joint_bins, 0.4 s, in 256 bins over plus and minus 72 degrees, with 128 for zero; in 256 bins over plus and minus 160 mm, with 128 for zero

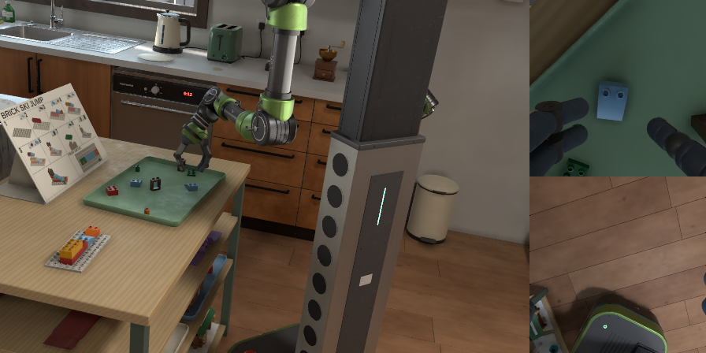R joints 67 4 89 40 -96 81, 308 -571 98, 4 -6 -100, -83 -56 0, 126, tips 0 -75 146, 12 74 147, -12 74 147. L joints -3 -8 100 -40 -89 -93, 419 276 87, 1 1 -100, 10 100 1, 45, tips 0 32 145, 12 -30 147, -12 -30 147. Torso joints 771. Base. Camera -1173 1130 814, 75 -54 -38, -54 -83 12

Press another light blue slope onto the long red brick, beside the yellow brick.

128 128 128 128 128 128 255 128 128 128 128 128 128 128 128 128 128 129 127 128 128 127 91 128 128 128 128 128 128 128 128 128 128 128 128 128
